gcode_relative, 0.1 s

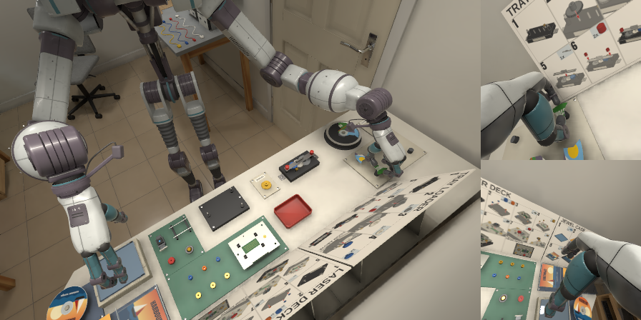R 798 -92 292, 0 0 -100, 100 0 0, 119, tips 21 -14 152, 30 130 154, 6 130 155. L 632 727 37, 2 1 -100, -92 -39 -3, 14, tips 24 -34 133, 26 -83 135, 8 -54 84. Base. Camera 1064 196 849, -61 5 -79, 21 97 -11

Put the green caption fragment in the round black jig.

T2 G91 G1 X-7.8 Y-1.6 Z1.0 A0.0 B0.0 C5.5 S0.0
